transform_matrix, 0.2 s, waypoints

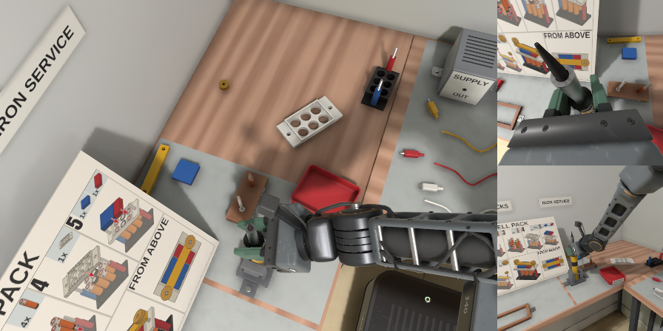R 585 6 174, 86 20 -47, 23 -97 0, 34. Camera 480 141 828, 21 -36 -91, -94 -34 -8
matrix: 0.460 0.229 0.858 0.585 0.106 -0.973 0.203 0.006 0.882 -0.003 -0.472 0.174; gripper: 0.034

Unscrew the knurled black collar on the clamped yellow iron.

matrix: 0.425 0.408 0.808 0.586 0.185 -0.913 0.364 0.008 0.886 -0.005 -0.464 0.175; gripper: 0.024
